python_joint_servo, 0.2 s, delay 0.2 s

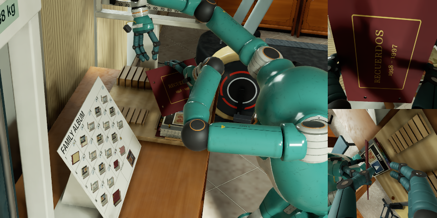R joints 125 85 -78 75 130 -110 79, 488 -329 248, -21 35 -91, 60 -69 -40, 34, tips 0 -26 145, 12 25 147, -12 25 147. L joints 112 15 -61 108 51 -75 55, 388 -265 156, 36 -65 -67, -33 58 -74, 126, tips 0 95 132, 12 -93 135, -12 -93 134. Torso joints 393. Base. Camera 691 1389 1104, -13 -84 -53, -99 12 5
right.servo_j([2.188, 1.486, -1.363, 1.317, 2.262, -1.925, 1.378])
right.gripper.move(0.034)
right.move_thumb(0.000, -0.026, 0.145)
right.move_index(0.012, 0.025, 0.147)
right.move_middle(-0.012, 0.025, 0.147)
left.servo_j([1.962, 0.269, -1.062, 1.876, 0.895, -1.313, 0.961])
left.gripper.move(0.126)
left.move_thumb(0.000, 0.095, 0.132)
left.move_index(0.012, -0.093, 0.135)
left.move_middle(-0.012, -0.093, 0.134)
torso.move(0.393)
base.move(0.000, 0.000, 0.000)

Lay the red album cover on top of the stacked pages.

right.servo_j([2.169, 1.447, -1.360, 1.336, 2.070, -1.892, 1.113])
left.servo_j([2.029, 0.169, -1.019, 1.741, 1.066, -1.519, 1.117])
left.move_thumb(0.000, 0.084, 0.139)
left.move_index(0.012, -0.085, 0.139)
left.move_middle(-0.012, -0.084, 0.140)
